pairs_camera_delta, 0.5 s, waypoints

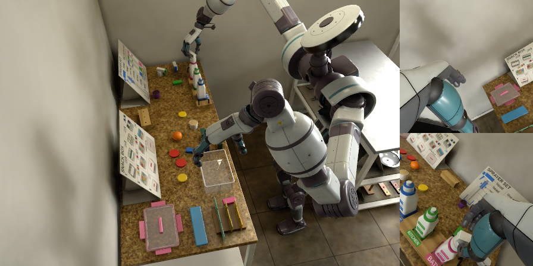R -49 -526 2097, 3 68 73, -85 41 -34, 38, tips 21 28 153, 34 87 155, 10 87 155. L 65 65 983, 3 68 73, 98 -17 12, 119, tips 21 14 152, 30 -130 154, 6 -130 154. Base. Camera 1398, -3 -68 -73

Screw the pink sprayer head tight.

R: position x=-1 y=-18 z=-19 rotation rx=-1.0 ry=-32.0 rz=-34.1 grip=+1 thumb thumb_x=+0 thumb_y=+0 thumb_z=+0 index index_x=+0 index_y=+0 index_z=+0 middle middle_x=+0 middle_y=-1 middle_z=-1 | L: position x=+1 y=-1 z=+0 | base forward=+0 left=+0 turn_left=+0.0
